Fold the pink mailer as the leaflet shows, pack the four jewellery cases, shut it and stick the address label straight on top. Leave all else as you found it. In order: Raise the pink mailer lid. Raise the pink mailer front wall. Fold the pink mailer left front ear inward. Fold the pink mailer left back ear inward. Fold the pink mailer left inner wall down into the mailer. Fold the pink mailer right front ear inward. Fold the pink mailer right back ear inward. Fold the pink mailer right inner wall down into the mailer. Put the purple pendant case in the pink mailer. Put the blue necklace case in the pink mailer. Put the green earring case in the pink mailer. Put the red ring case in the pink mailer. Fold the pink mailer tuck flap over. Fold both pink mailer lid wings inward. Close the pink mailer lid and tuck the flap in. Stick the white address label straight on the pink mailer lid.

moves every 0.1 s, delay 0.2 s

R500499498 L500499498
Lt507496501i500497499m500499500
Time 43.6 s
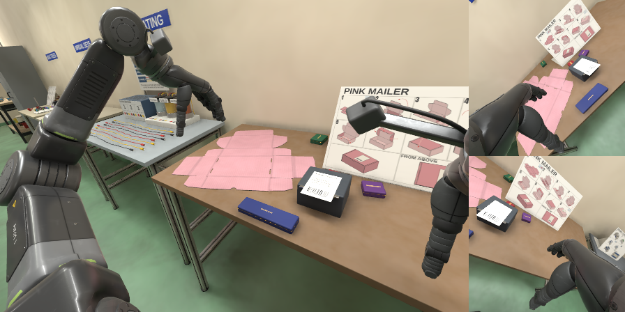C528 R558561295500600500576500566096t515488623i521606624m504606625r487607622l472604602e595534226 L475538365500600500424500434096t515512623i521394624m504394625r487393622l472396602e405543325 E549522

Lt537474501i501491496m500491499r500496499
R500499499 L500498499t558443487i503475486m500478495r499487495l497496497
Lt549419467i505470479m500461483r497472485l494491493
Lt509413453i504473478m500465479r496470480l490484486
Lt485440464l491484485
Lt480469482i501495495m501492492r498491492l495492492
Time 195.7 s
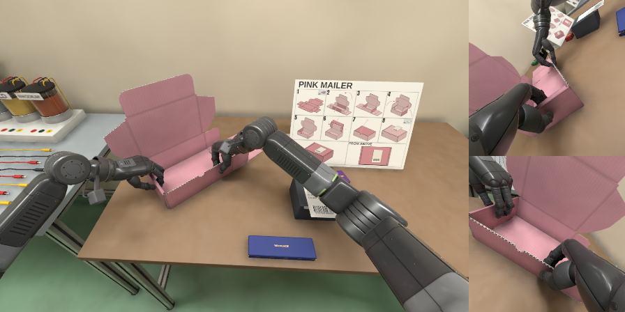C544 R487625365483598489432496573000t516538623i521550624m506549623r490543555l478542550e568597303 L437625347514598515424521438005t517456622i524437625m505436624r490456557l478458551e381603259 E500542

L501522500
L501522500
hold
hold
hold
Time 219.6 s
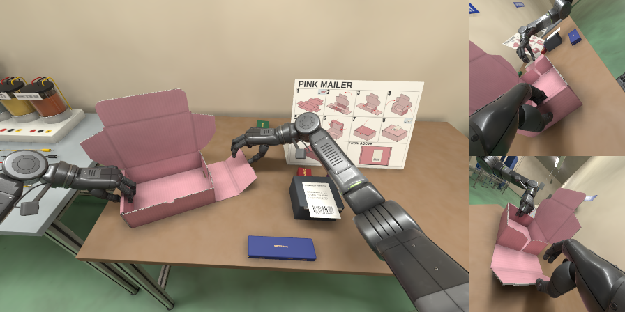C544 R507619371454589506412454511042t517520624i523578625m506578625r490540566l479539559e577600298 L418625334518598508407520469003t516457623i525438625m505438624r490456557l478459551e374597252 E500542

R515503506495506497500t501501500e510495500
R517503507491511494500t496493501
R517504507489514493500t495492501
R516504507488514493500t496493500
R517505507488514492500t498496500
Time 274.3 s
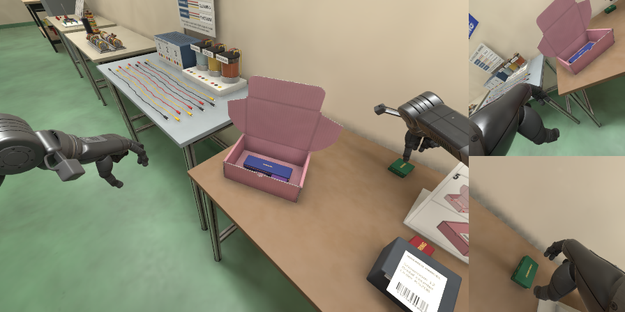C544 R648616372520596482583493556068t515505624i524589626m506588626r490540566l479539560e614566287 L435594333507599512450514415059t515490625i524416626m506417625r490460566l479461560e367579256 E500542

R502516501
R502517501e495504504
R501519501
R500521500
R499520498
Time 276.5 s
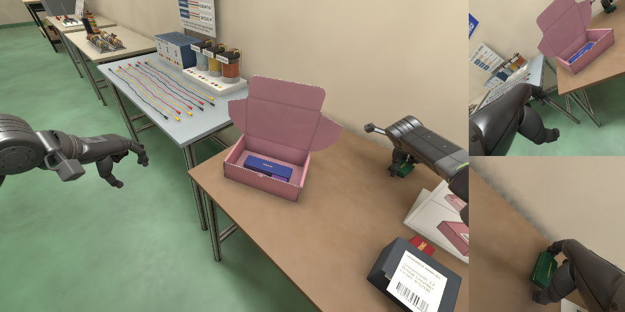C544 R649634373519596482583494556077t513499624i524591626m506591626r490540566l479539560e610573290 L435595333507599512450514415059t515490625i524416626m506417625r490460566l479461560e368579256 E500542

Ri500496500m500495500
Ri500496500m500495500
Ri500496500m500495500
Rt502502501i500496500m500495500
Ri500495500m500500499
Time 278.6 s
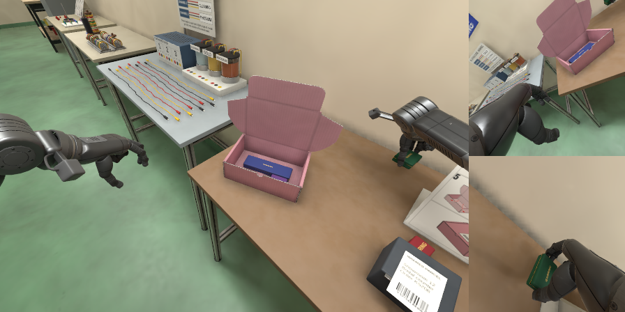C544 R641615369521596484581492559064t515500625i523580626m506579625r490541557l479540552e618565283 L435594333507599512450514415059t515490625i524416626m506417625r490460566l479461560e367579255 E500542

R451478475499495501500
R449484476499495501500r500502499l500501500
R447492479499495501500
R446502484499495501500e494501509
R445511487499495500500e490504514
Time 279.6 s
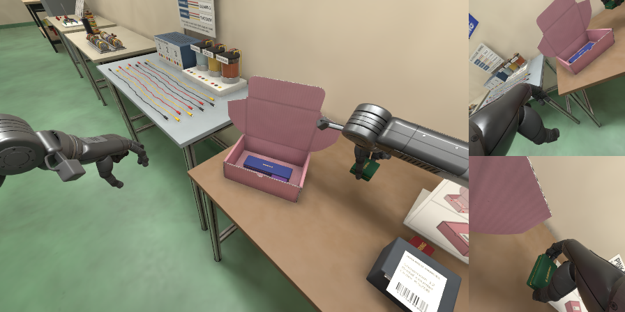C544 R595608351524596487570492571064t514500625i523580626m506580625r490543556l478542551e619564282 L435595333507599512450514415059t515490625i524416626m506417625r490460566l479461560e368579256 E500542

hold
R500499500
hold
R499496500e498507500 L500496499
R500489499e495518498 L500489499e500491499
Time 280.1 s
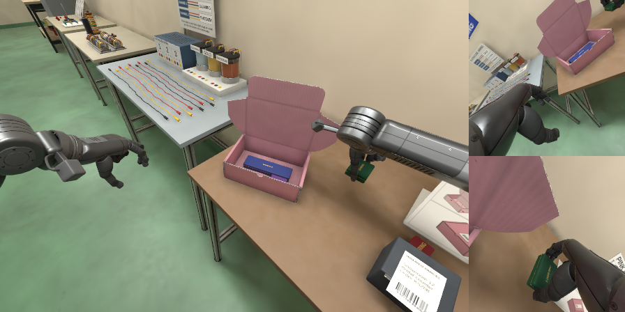C544 R591609350523596487570493571064t513500625i523580626m506580625r490543556l478542551e619565282 L435595333507599512450514415059t515490625i524416626m506417625r490460566l479461560e367579256 E500542

R500482499e491525497 L500482499501500500500e501484499
R500480499e486526497 L500480499e501481499
R501485499e483527497 L500484499e501485499
Re486524498 L500493500e501492500
hold
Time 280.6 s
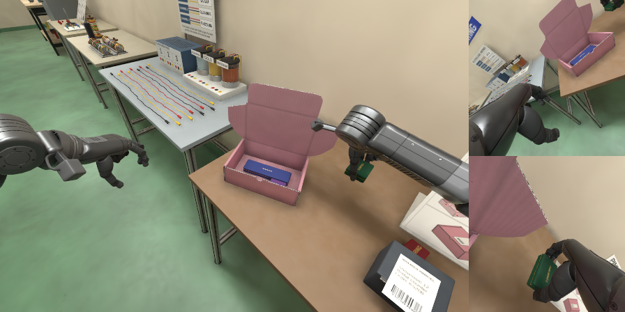C543 R591609352523596487570493571064t513500625i523580626m506580625r490543556l478542551e615578283 L435594334507599512450514415059t515490625i524416626m506417625r490460566l479461560e368579257 E500542

hold
hold
hold
R500499499
B501502496
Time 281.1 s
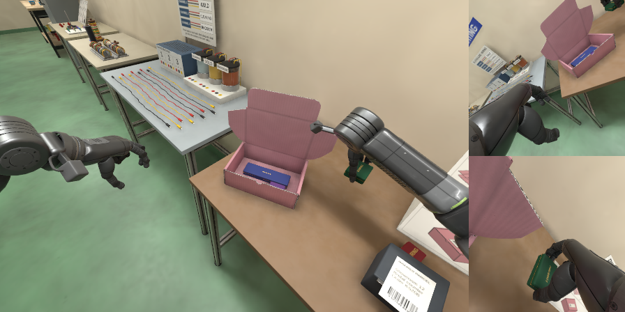C543 R591610352523596487570493571064t513500625i523580626m506580625r490543556l478542551e612586283 L435595335507599512450514415059t515490625i524416626m506417625r490460566l479461560e368580257 E500542

B505508484
B509516467
B514524452
B518529442
B520533434
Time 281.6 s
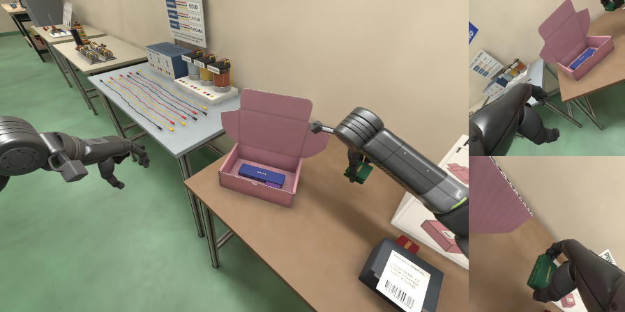C543 R591610353523597487570493571064t513501625i523580626m506580625r490543556l478542551e610586284 L434594335507599513450514415059t515490625i524416626m506417625r490460566l479461560e366580258 E500542

B521534430
B521533430
B520531435
B516526445
B512520458
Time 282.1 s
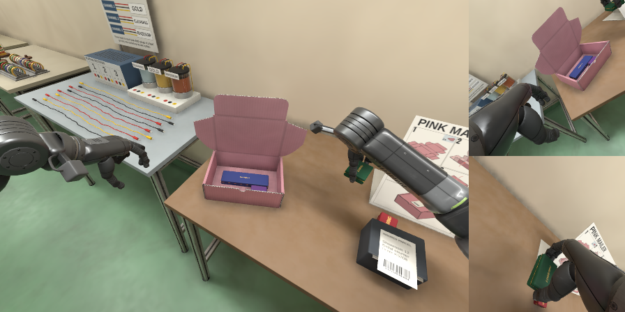C543 R591609352523596487570493571064t513501625i523580626m506580625r490543556l478542551e613586285 L435595335507599512450514415059t515490625i524416626m506417625r490460566l479461560e370580253 E500542

B508513473
R503499497500500500500 B504506488
R502499498
L502498498
hold
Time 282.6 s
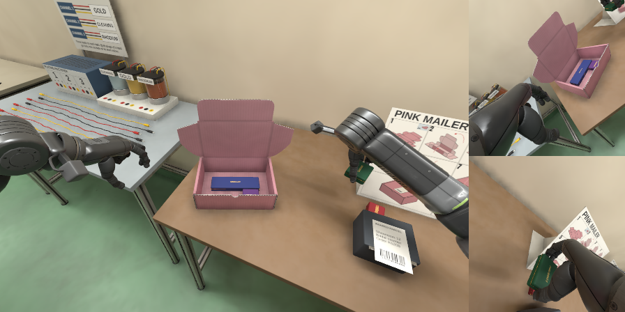C543 R592610352523596487570493571064t513501625i523580626m506580625r490543556l478542551e613586282 L435595335507599512450514415059t515490625i524416626m506417625r490460566l479461560e369580257 E500542

hold
hold
hold
hold
hold
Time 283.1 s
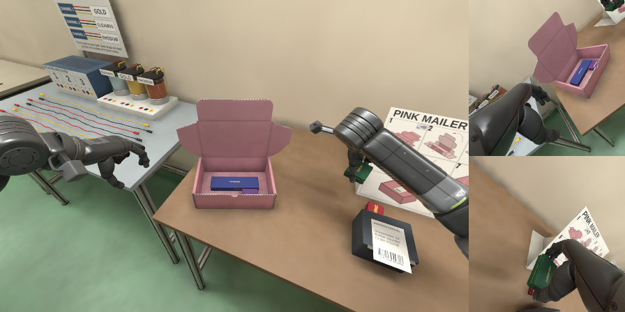C543 R591610352523596487570493571064t513501625i523580626m506580625r490543556l478542551e612586283 L435595335507599512450514415059t515490625i524416626m506417625r490460566l479461560e368580257 E500542

R478500500500494500500e493500507
R454501502500488500500e485500516
R439502503500484500500e479501521
R440502503500484500500e476504521
R441501503500484500500e473505520
R441502503500484500500e470505520
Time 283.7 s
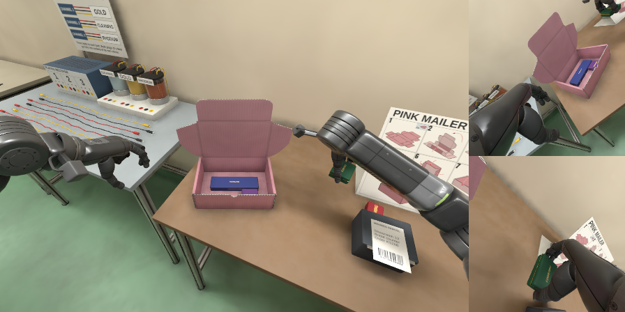C543 R577610353525596490560493580064t513501625i523580626m506580625r490543556l478542551e607587288 L435595335507599512450514415059t515490625i524416626m506417625r490460566l479461560e368580257 E500542

R441502503500484501500e469504519
R441503502500484501500e468504518
R442502502500484501500e467503517
R442501503500484500500e466502516
R442501503500485500500e465502515
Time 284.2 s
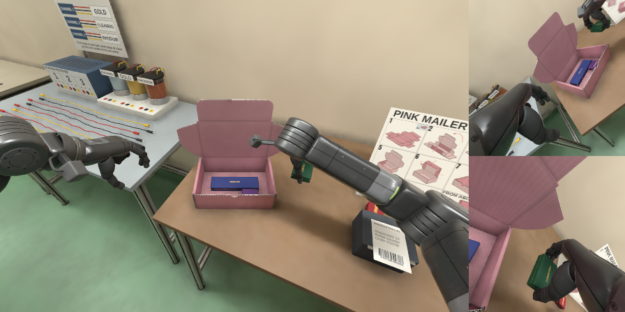C543 R547612356527596497536493593064t513501625i523580626m506580625r490543556l478542551e593589298 L435595335507599512450514415059t515490625i524416626m506417625r490460566l479461560e368580257 E500542

R442502503500485500500e464500514
R443502502500485501500e465499512
R448501502501485501500
R466501501501490501500
R485500500
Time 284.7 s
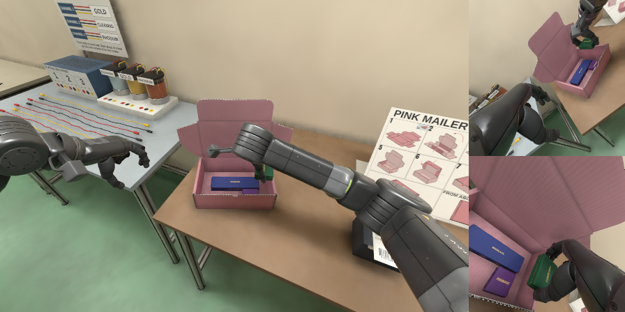C543 R521613358527596503513493599064t513501625i523580626m506580625r490543556l478542551e575589305 L435595335507599512450514415059t515490625i524416626m506417625r490460566l479461560e368580257 E500542

R498499499500499501500
hold
hold
hold
hold
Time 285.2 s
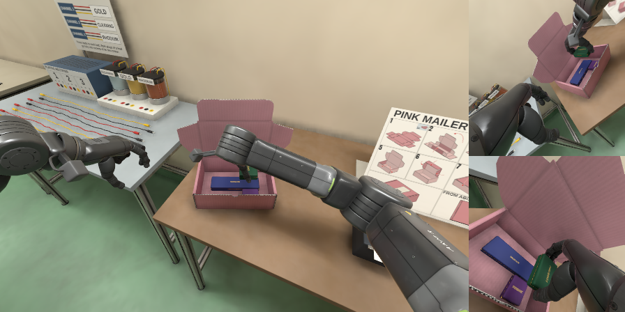C543 R509614358526596506501493600064t513501625i523580626m506580625r490543556l478542551e569589307 L435595335507599512450514415059t515490625i524416626m506417625r490460566l479461560e368580257 E500542

hold
hold
R503500499
hold
hold
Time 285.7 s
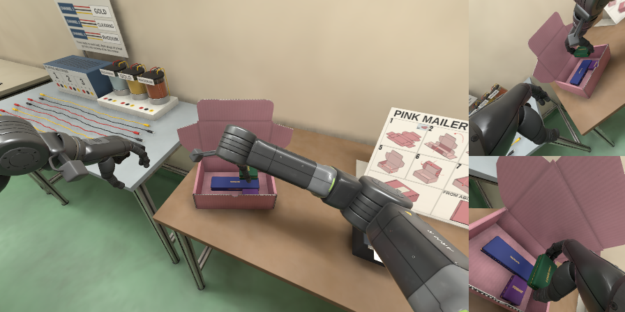C543 R509614358526596506501493600064t513501625i523580626m506580625r490543556l478542551e569589307 L435595335507599512450514415059t515490625i524416626m506417625r490460566l479461560e368580257 E500542

hold
R502515505
R502530510t502522500
R502538511
R501532509
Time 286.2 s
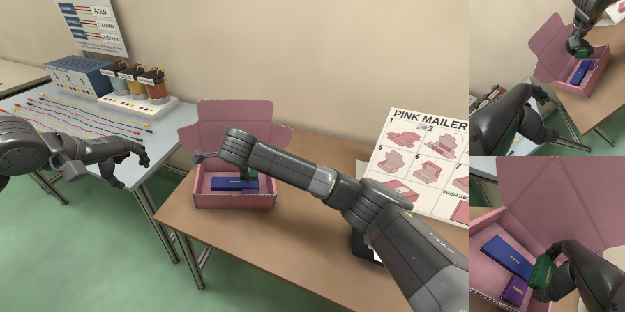C543 R510618360526596506501493600064t513501625i523580626m506580625r490543556l478542551e570590306 L435595335507599512450514415059t515490625i524416626m506417625r490460566l479461560e368580257 E500542

R501525505
R501519502e500505497
R501515500
R501514500
R501509499
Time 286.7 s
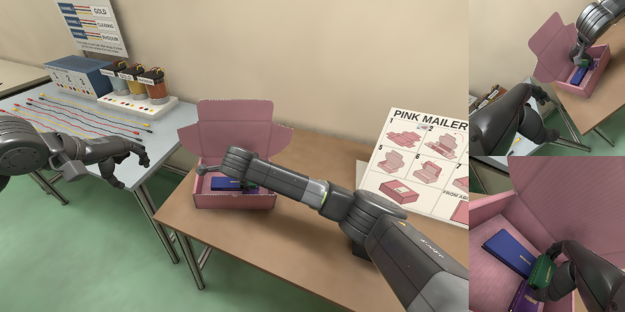C543 R510632363526596506501493600064t514500625i523580626m506580625r490543556l478542551e569596303 L435595335507599512450514415059t515490625i524416626m506417625r490460566l479461560e368580257 E500542

R501503499
R501500499
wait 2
Rt501511501i500495500m500495500
Rt501500500i500499500m500499500
Rt500499500i500501500m500501500
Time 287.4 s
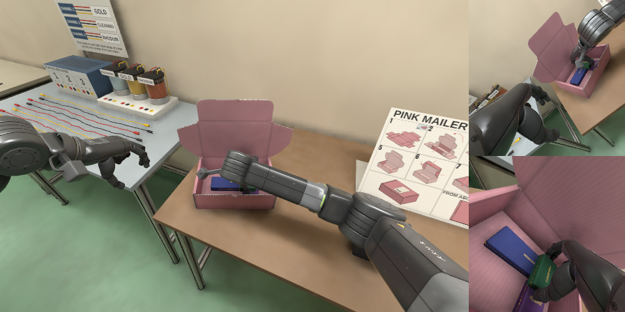C543 R510635363526596506501493600064t513500625i523580626m506580625r490543556l478542551e569597303 L435595335507599512450514415059t515490625i524416626m506417625r490460566l479461560e368580257 E500542

Rt500499500i500501500m500501500
Rt500499501i500502500m500502500
Rt500498501i500503500m500503500
Rt501497500i500504500m500503500
Rt501497500
R501492499i500501500
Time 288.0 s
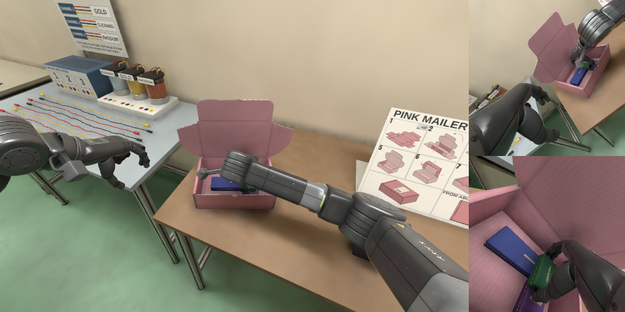C543 R510635363526596506501493600071t512497625i524583626m506583626r490543556l478542551e569597303 L435595335507599512450514415059t515490625i524416626m506417625r490460566l479461560e368580257 E500542

R501478498
R501462494t501500500i500502500m500503500r500499502l500499501
R501451488t501502500i500508500m500508500r500498504l501498503
R512454484500497500500t501503500r500499503l501498505e514483506
R529467484498492501500t501503500r500499506e536487497
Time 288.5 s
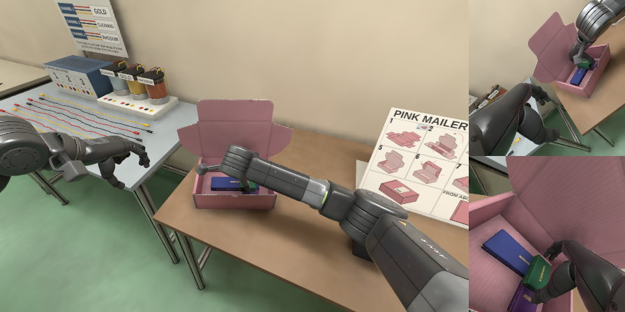C543 R510628363526596506501493600076t513494625i524586626m506585626r490543556l478542551e570595304 L435595335507599512450514415059t515490625i524416626m506417625r490460566l479461560e368580257 E500542

R547481485497488502500t501503500e556493485
R556491486497486504500t501504500r500500503l500500502e564496474
R559498487497485504500r500500502e566496467
R559500487496484504500r500500502l500500502
R558501487496484503500
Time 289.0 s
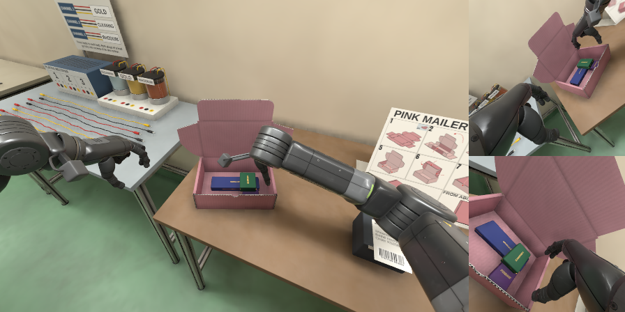C543 R525614356522597508487495599078t515499625i524593626m506593626r490541563l479539557e589590300 L435595335507599512450514415059t515490625i524416626m506417625r490460566l479461560e368580257 E500542

R557501487497484503500r500500502l500500502
R557504486497484504500
R558505485497484504500
R558506485496484504500
R557506485496484503500
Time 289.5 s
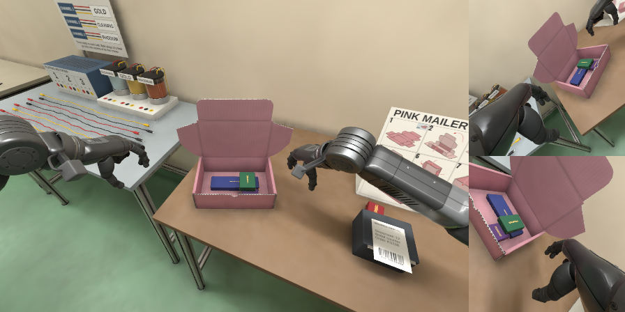C543 R553615349514599507460499592077t515501625i524593626m506593626r490541566l478539559e617584278 L435595335507599512450514415059t515490625i524416626m506417625r490460566l479461560e368579257 E500542

R557506486496484504500
R556506486497484504500
R557506486497484504500
R557506485497484503500
R556506486497484503500
